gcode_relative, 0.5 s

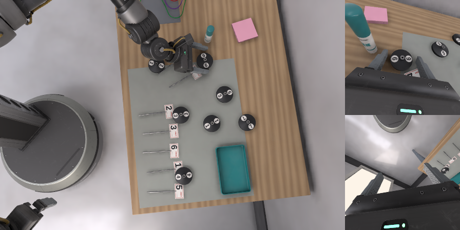R 455 40 299, 0 0 -100, 0 100 0, 110. L 486 711 17, 63 53 -57, 64 -76 0, 76. Camera 623 359 1037, -10 12 -99, 78 63 0

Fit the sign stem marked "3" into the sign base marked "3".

T1 G91 G1 X8.3 Y25.0 Z-19.7 A5.2 B8.3 C-11.2 S50.5
T2 G91 G1 X-3.3 Y-63.8 Z27.9 A-7.1 B7.4 C0.3 S76.5
